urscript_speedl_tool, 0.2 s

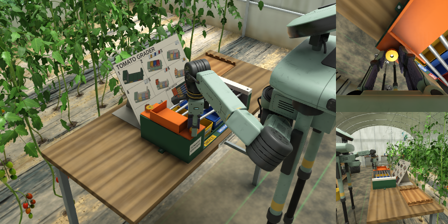R 100 816 1012, 0 100 0, 2 0 100, 34. Base. Camera 957, 0 59 81, 100 0 0

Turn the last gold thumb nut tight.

speedl(in_tool([0.002, 0.001, 0.000, 0.04, 0.01, -2.06]), a=5)
rq_move(184)
set_base([0.000, 0.000, 0.00])
